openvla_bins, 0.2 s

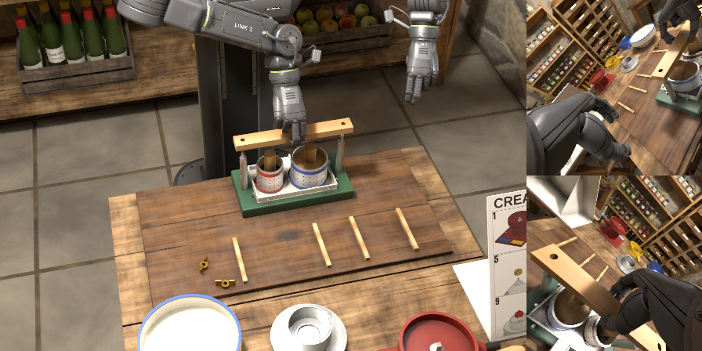R 66 -91 1574, -2 65 76, 22 74 -63, 27, tips 13 18 104, 20 58 105, 5 58 105, -8 35 48, -18 34 44. L 323 -183 1599, 0 69 72, 12 -72 69, 44, tips 12 -11 105, 20 -68 106, 5 -68 105, -8 -34 55, -18 -33 49. Base. Camera 1258, 0 -70 -72

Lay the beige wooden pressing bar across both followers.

127 131 131 128 128 128 38 128 128 128 128 128 128 128 128 128 128 128 128 128 128 128 128 128 128 128 128 128 139 128 128 128 128 128 128 128 128 128 128 128 128 128 128 128 128 128 128
